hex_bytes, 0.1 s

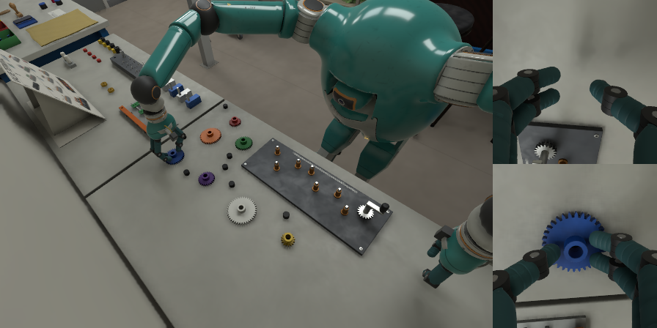R -306 612 537, -3 100 -4, -70 -5 -71, 27, tips 0 -22 145, 12 21 147, -12 21 147. L 324 568 149, 4 100 4, -70 6 -71, 27, tips 0 23 146, 12 -21 147, -12 -22 147. Base. Camera 639, -8 79 61, 99 10 0

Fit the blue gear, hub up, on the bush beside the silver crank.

800800800800800800D8080083D7FF8007C17FF8007C17FF800800800800800800C74800800800800800800800800800800800800
